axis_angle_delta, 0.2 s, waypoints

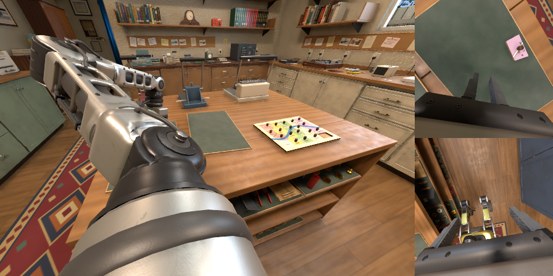R 305 -153 331, 0 0 -100, 0 -100 0, 110. L 0 652 69, -20 -17 -96, -65 76 0, 24. Base. Head 72 35. Camera 66 84 403, 25 78 -57, 95 -31 0

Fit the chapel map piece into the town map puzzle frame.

right position: 0.1 0.0 0.0
left position: 0.0 0.0 0.0; rotation: 0.06 0.20 0.98 0.4
base: -4.9 0.0 0.0
head: -0.5 0.2
